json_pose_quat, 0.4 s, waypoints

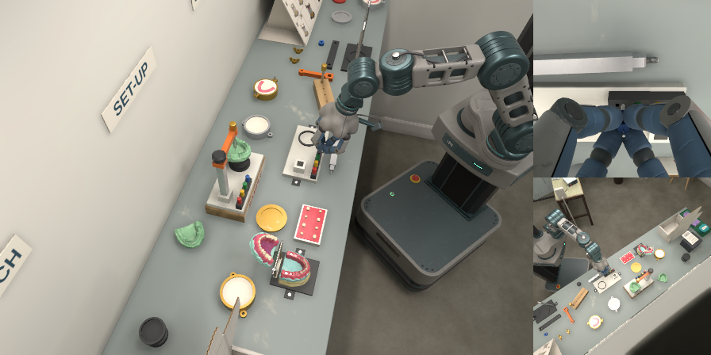R 575 -175 85, 14 -17 -98, 99 -7 16, 6, tips 0 -13 157, 14 0 157, 0 12 158, -11 0 157. Base. Camera 1119 330 947, -33 -48 -82, -82 57 0
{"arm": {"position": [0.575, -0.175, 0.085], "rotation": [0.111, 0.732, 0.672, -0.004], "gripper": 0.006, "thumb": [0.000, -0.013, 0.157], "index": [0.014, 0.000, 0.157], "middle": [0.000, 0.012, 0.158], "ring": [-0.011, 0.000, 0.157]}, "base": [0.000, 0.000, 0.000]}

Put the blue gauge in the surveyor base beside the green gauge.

{"arm": {"position": [0.576, -0.183, 0.081], "rotation": [0.105, 0.733, 0.672, -0.001], "gripper": 0.000, "thumb": [0.000, -0.002, 0.152], "index": [0.000, 0.000, 0.149], "middle": [0.002, -0.005, 0.149], "ring": [0.003, 0.000, 0.150]}}
